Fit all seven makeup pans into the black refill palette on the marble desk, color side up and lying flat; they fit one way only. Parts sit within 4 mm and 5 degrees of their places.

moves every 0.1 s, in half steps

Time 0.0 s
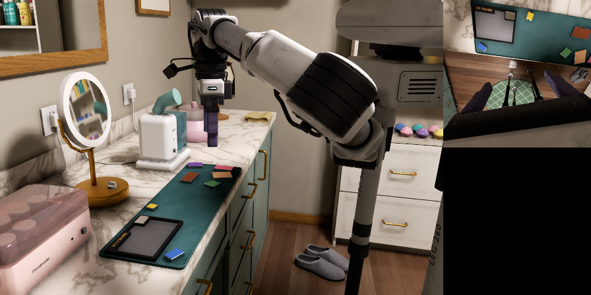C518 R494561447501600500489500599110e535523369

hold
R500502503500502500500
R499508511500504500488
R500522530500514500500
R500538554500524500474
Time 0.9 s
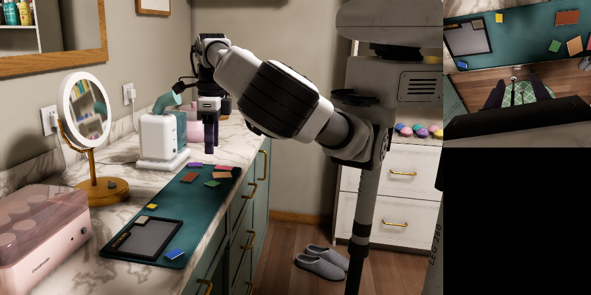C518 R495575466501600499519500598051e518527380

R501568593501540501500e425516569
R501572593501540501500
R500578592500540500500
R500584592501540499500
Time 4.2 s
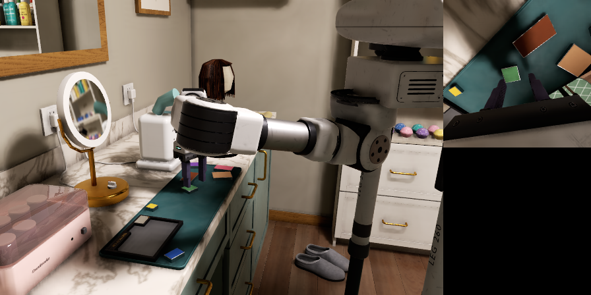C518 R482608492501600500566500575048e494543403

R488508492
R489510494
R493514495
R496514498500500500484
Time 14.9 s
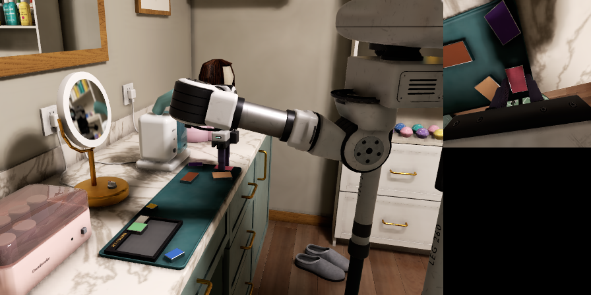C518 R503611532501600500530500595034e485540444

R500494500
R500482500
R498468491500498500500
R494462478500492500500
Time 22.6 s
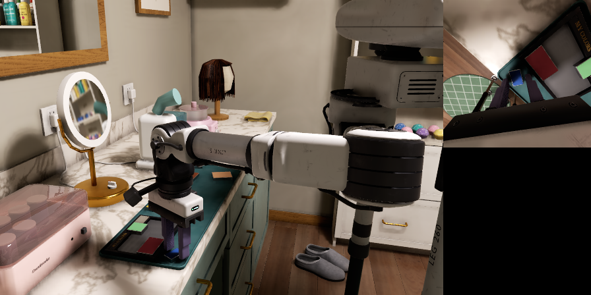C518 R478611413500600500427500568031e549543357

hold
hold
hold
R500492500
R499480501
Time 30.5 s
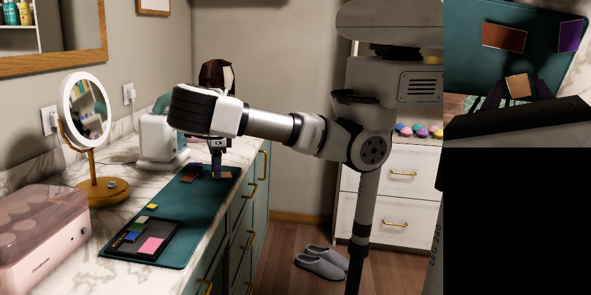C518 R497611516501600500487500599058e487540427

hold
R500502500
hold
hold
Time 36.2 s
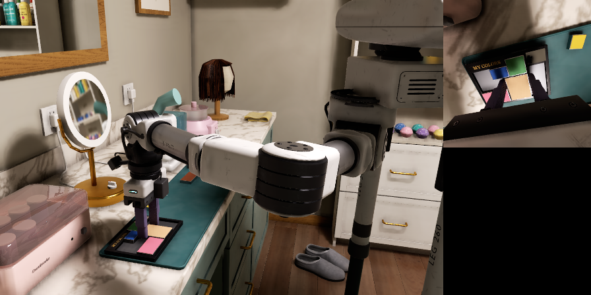C518 R461610433500600500526500596051e523551367

hold
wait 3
R500492500
R503482506
R506470524
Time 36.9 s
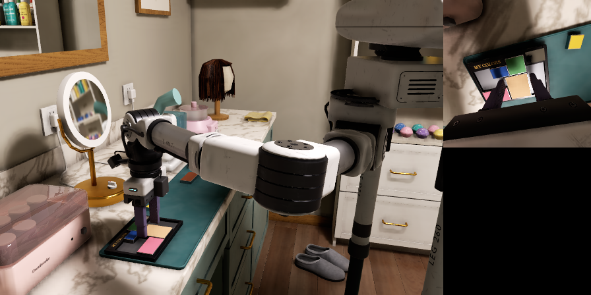C518 R461609433500600500526500596051e523550367

R509462549500500500510
R516464583
R522472610500502500522
R527486627
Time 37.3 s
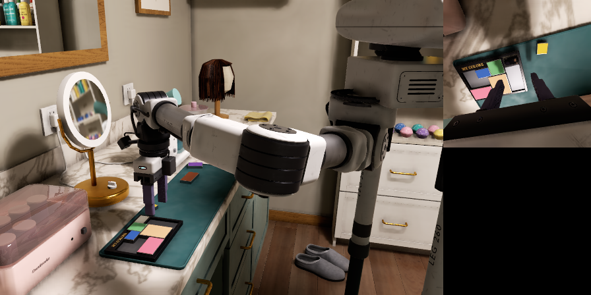C518 R464602448500600500527500596064e516546374

R528494632501502499518
R528500632
R528500632
R527500633501502501500
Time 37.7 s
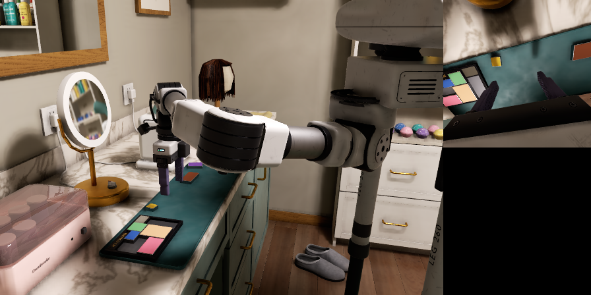C518 R470601474501600500528500596082e502543390

R527502633
R528510632500502500500
R527518627501502499500
R523524609
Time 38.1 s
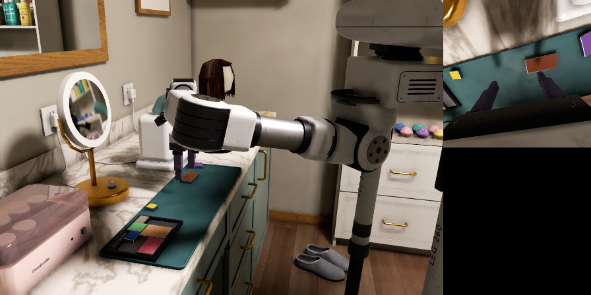C518 R476603501500600500529500596082e490543412

R518526581
R509522549
R503518521
R500510506
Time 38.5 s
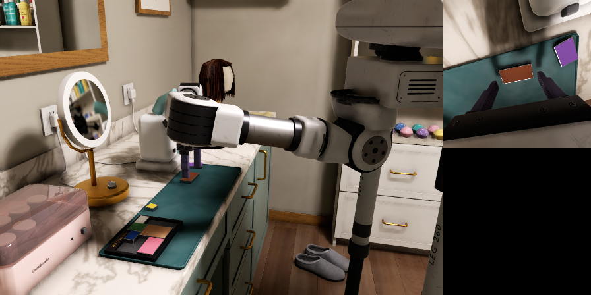C518 R479608513501600500529500596082e487545422

R500504500
R501502499
hold
hold
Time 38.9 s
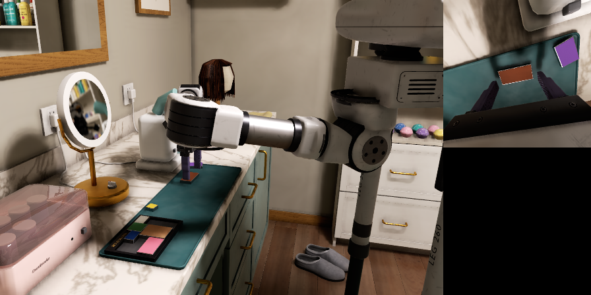C518 R479608513500600500529500596082e487545422

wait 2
R497504500500502500500
R497510500
R497514500
R499514499500500500486
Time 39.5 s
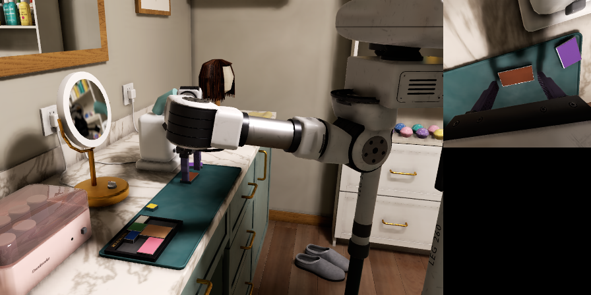C518 R478610513501600500530499595082e486546422

R500510500
R500506500
hold
hold
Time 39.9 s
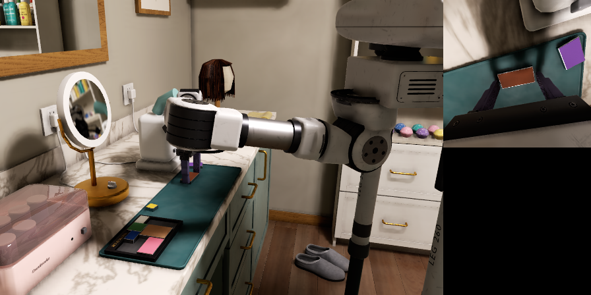C518 R478611513501600500530500595071e486547422

hold
hold
R500500500500500500497
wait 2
R500490500
R501480499
R499466493500496500500
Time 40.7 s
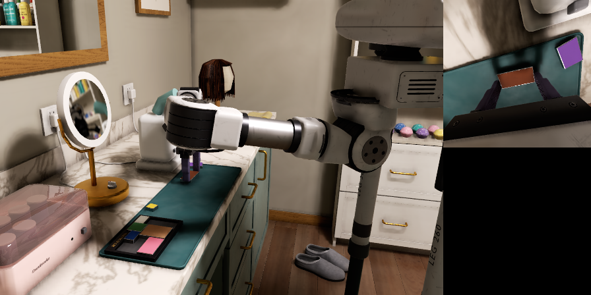C518 R478610513501600500530499595070e486546422

R498460483500490500500
R495462462500474500500
R491472440500460500500
R487484420500448500500
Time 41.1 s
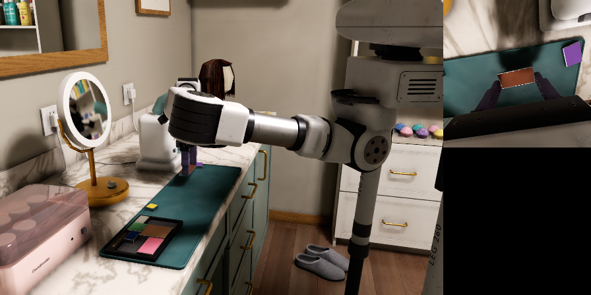C518 R477602505500600500514500599070e489542415

R486494413500442500500
R486500410499440499500
R487500412499440499500
R487500412499440499500
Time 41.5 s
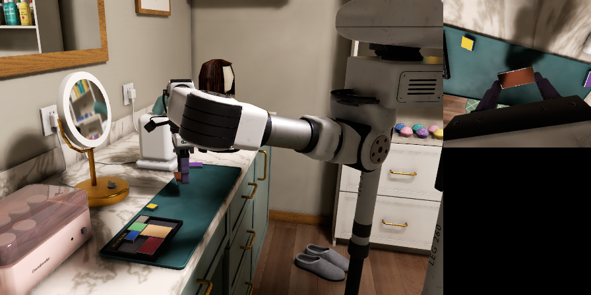C518 R474602488501600500473500596070e497539400

R487500412500440500500
R486500410500440500500
R486500410499440501500
R486500410497440500500
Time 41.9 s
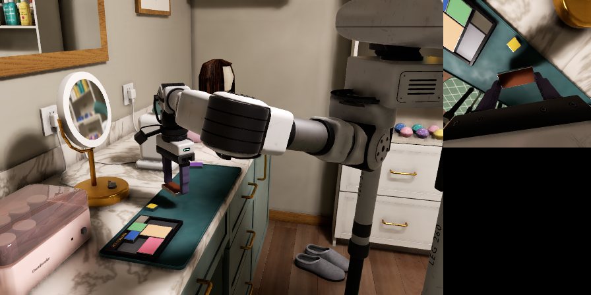C518 R471602470500600500435500576070e507537386

R486500410499442499500
R486500410500442500500
R487502414500442500500
R491512427500450500500
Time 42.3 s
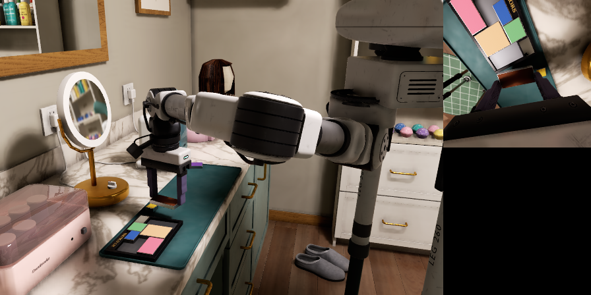C518 R468602452500600500410500544070e517536376

R491522443500462500500
R494524467500478500500
R498518486
R500510497
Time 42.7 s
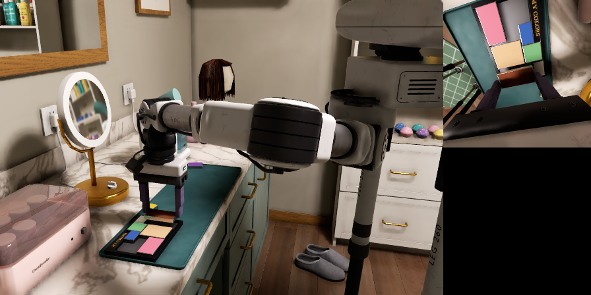C518 R467606444500600500403500526070e522537372

hold
R500502500
hold
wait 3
R500500500500498500500
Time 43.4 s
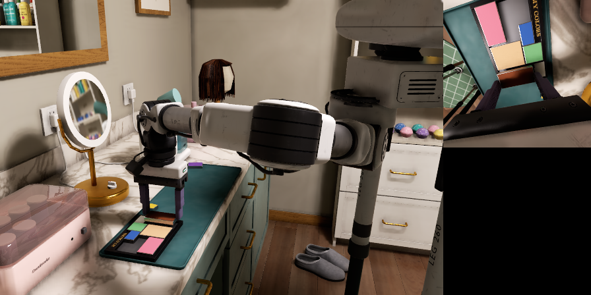C518 R467607444500600500404500527070e522537372

R499502501
R499506501500498500500
R499508501
R499506499
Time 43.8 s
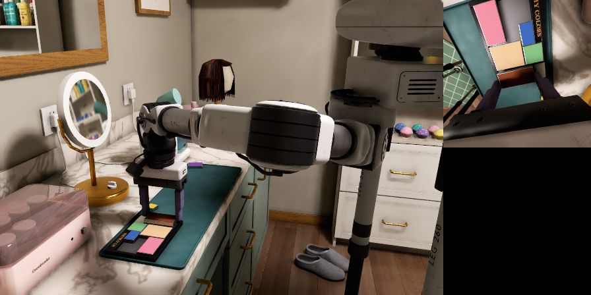C518 R467608444500600500403500525070e521538372

R499504496
R499504496
R499504499
R500504500
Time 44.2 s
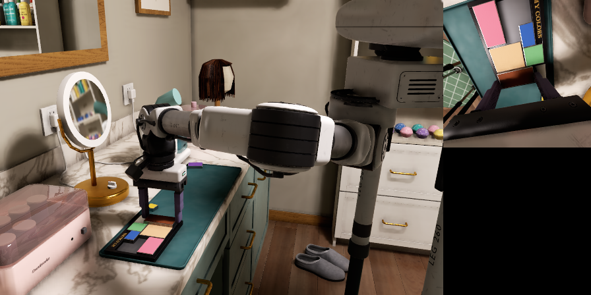C518 R467609443500600500403500525070e521538372

hold
R501504499
R500506500
R500506500
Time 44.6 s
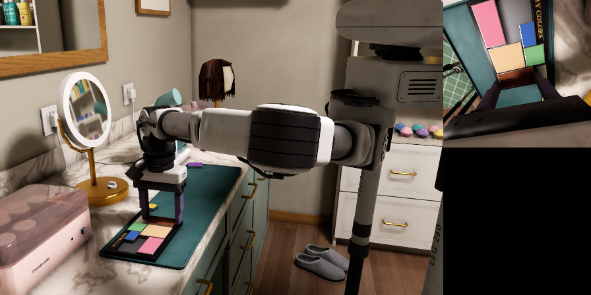C518 R467610443500600500403500525070e521538372

R499504501
R500504500
R500502500
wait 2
R500500500500500500505
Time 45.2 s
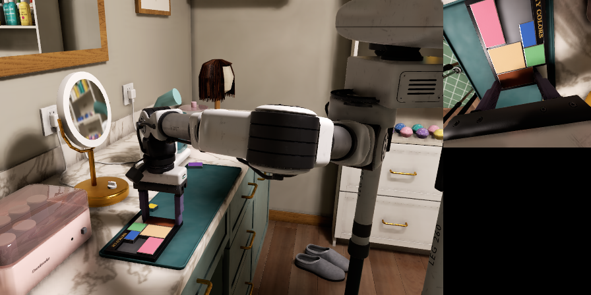C518 R467610443500600500403500525070e521539372

hold
hold
hold
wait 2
R500490500
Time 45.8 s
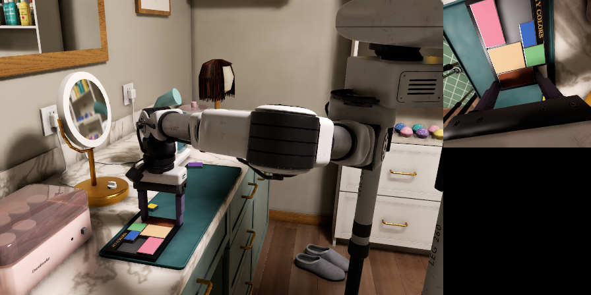C518 R467610443500600500403500525075e521539372

R501480504
R506468522499508501500
R512462543497516500494
R524464573496528501500
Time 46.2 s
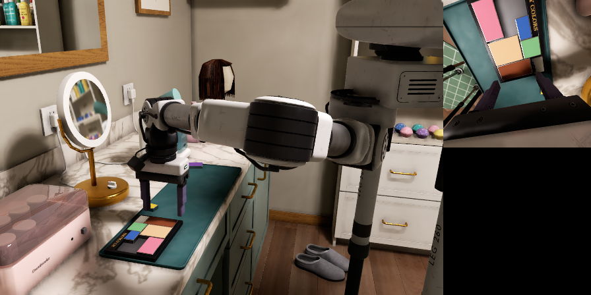C518 R468605447500600499405500530075e520536374

R530472595494538503487
R533484611494544503500
R530494616494544503492
R530500619497544503500
